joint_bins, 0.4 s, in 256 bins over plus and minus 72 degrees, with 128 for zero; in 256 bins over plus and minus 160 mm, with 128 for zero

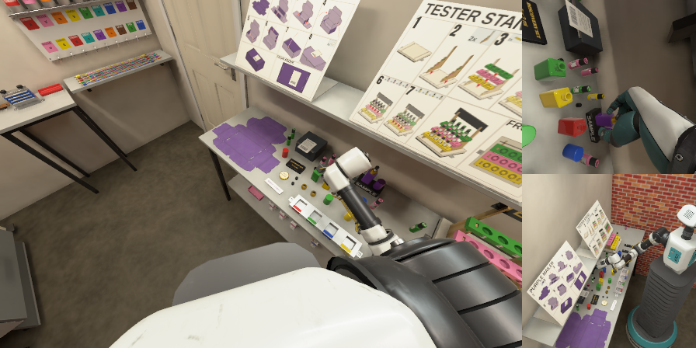R joints -8 34 114 -10 -86 25, 351 -486 139, -21 -45 -87, 90 -43 1, 17, tips 15 24 125, 15 70 125, 7 43 74, -10 40 66, -22 39 60. Torso joints 439. Base. Head -14 55. Camera 47 -29 712, 56 -13 -82, -24 -97 -1

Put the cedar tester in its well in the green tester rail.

127 129 130 128 128 129 47 128 128 128 128 128 128 128 128 128 128 128 128 128 128 128 128 181 157 146 128 128
